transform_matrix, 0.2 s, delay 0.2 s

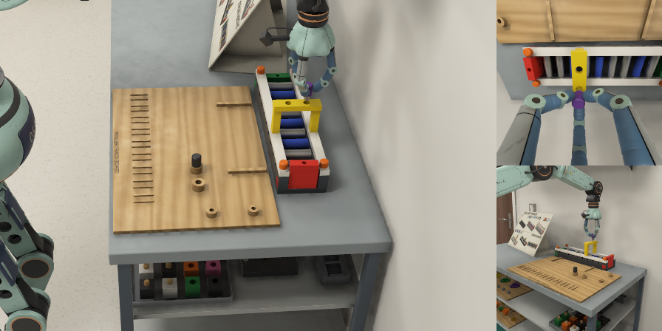R 681 -88 1030, 4 -2 -100, 50 86 0, 15, tips 0 -16 145, 13 7 145, -13 8 145. Base. Camera 344 -1460 1951, 13 77 -63, 99 -11 6
matrix: -0.863 0.503 0.043 0.681 0.502 0.864 -0.021 -0.088 -0.048 0.004 -0.999 1.030; gripper: 0.015; thumb: 0.000 -0.016 0.145; index: 0.013 0.007 0.145; middle: -0.013 0.008 0.145
base: 0.000 0.000 0.000

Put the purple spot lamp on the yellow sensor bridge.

matrix: -0.863 0.503 0.045 0.681 0.502 0.864 -0.029 -0.088 -0.054 -0.002 -0.999 1.019; gripper: 0.000; thumb: 0.000 -0.008 0.142; index: 0.003 0.001 0.140; middle: -0.003 0.002 0.140
